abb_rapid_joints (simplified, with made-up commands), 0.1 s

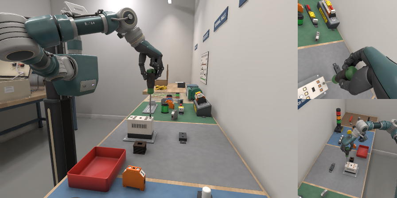R joints 114 58 -91 108 103 -66 9, 514 -123 265, 1 3 -100, 72 69 3, 24, tips 15 26 125, 24 63 125, 7 66 125, -10 43 56, -22 42 51. Torso joints 594. Base. Camera 713 -770 302, -30 94 -19, 95 30 0
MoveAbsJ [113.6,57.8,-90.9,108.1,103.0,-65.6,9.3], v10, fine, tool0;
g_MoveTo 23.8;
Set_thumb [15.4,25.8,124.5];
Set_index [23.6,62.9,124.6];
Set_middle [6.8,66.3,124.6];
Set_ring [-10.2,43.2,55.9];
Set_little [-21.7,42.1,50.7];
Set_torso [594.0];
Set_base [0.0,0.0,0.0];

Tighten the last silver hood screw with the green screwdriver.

MoveAbsJ [119.2,55.5,-95.7,115.5,86.1,-71.1,45.4], v300, fine, tool0;
g_MoveTo 8.5;
Set_thumb [17.2,50.6,116.5];
Set_index [22.2,53.7,121.9];
Set_middle [6.1,52.9,119.5];
Set_ring [-10.6,42.6,55.6];
Set_little [-21.3,42.1,50.7];
Set_base [0.0,0.1,0.0];
